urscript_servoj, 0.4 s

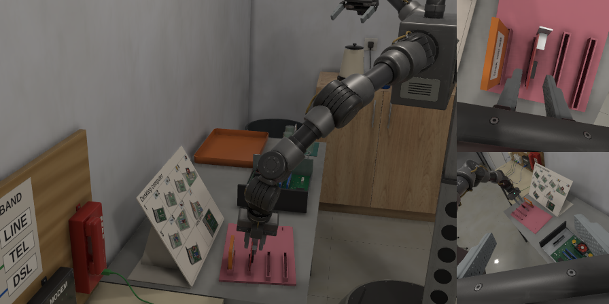R joints 123 30 -67 142 -51 -2 -27, 331 26 668, 26 83 -50, 95 -30 -1, 110. L joints 64 69 -126 46 -18 45 -155, 385 712 96, 21 -29 -94, -93 -36 -10, 31. Torso joints 861. Base. Camera -127 1975 893, 40 -85 -35, -90 -43 1
servoj([2.1523, 0.5271, -1.1731, 2.4800, -0.8965, -0.0405, -0.4694]) # right
rq_move(0) # right
servoj([1.1135, 1.2105, -2.1933, 0.8111, -0.3178, 0.7902, -2.7003]) # left
rq_move(184) # left
set_torso([0.861])
set_base([0.000, 0.000, 0.0000])

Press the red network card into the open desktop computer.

servoj([2.1516, 0.5268, -1.1734, 2.4791, -0.8966, -0.0405, -0.4706]) # right
servoj([1.0108, 1.1429, -2.1488, 0.7230, -0.2593, 0.8158, -2.6514]) # left
set_base([0.000, 0.000, 0.0001])
